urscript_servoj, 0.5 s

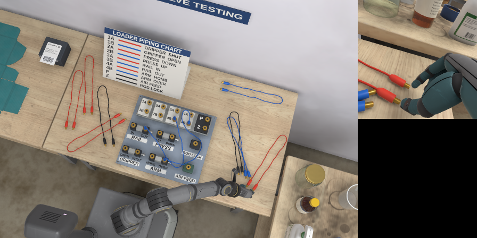R joints 49 32 -8 94 138 -19 -81, 364 -488 35, 40 -13 -91, -31 -95 0, 12, tips 13 22 104, 13 57 106, 5 37 62. Torso joints 496. Base. Camera 31 -221 1957, 28 7 -96, 29 -96 2
servoj([0.8542, 0.5565, -0.1366, 1.6384, 2.4018, -0.3290, -1.4181])
rq_move(216)
set_thumb([0.013, 0.022, 0.104])
set_index([0.013, 0.057, 0.106])
set_middle([0.005, 0.037, 0.062])
set_torso([0.496])
set_base([0.000, 0.000, 0.0000])

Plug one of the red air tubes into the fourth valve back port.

servoj([0.8134, 0.6262, -0.1548, 1.5755, 2.3898, -0.3427, -1.3649])
set_thumb([0.013, 0.023, 0.104])
set_index([0.013, 0.057, 0.105])
set_base([0.000, 0.000, 0.0001])
